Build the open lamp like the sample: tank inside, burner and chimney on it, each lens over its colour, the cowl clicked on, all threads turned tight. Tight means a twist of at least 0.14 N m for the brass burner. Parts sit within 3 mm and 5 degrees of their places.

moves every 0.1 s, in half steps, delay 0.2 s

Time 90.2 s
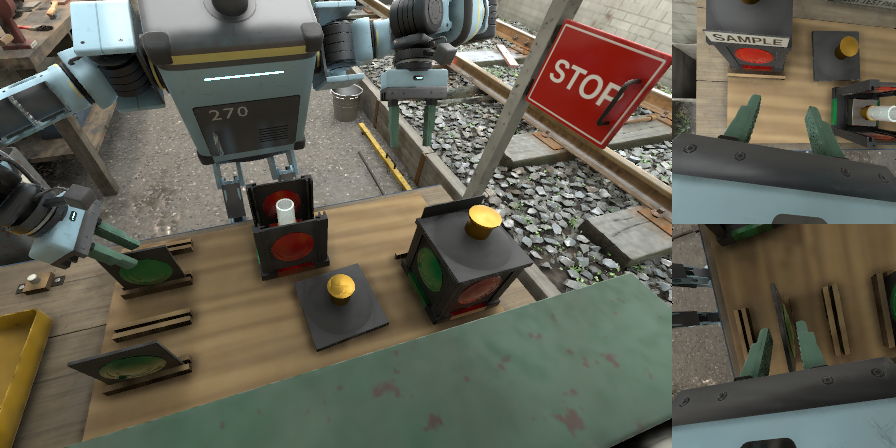C547 R412615332543589518529506404030e327583365 L537585376506587451401500488055e583551462

R500500500500500500470
hold
hold
hold
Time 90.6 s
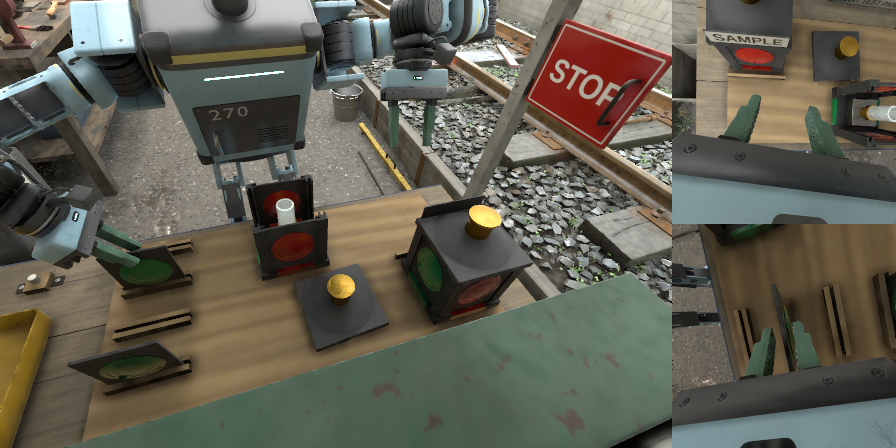C547 R412615333543589518529506404023e327583365 L537585376506587451401500488055e583551462

hold
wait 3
R501480498
R501456498500502500500e502482494
R504430499500510500500e503472492
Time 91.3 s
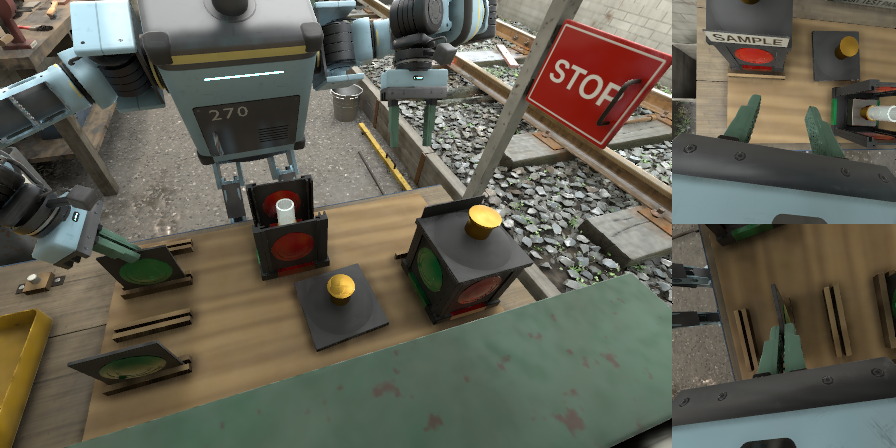C547 R412615333543589518529506404004e327583365 L537585376506587451401500488055e583551462

R508416501498522499500
R517408506498530499500
R528412510500536500500
R540422514499538502500
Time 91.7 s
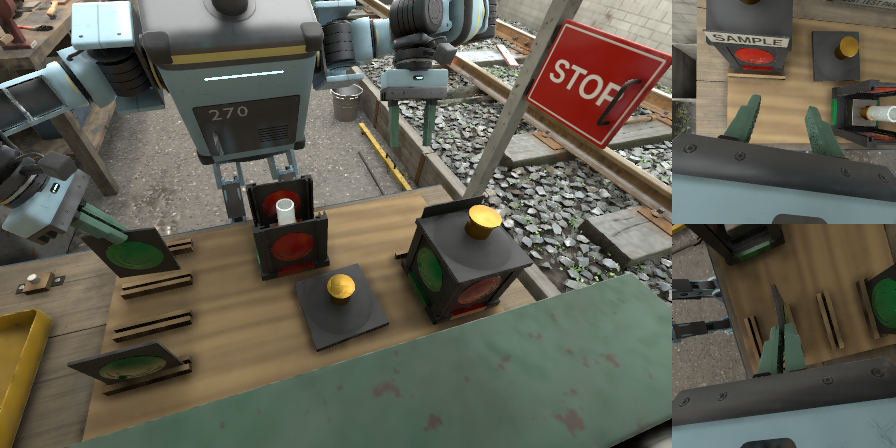C547 R414600332544589513518505402004e327578364 L537585376506587451401500488055e583550462

R549434517499538502500
R559444520498538499500
R562454524498538499500
R567462526500540500500
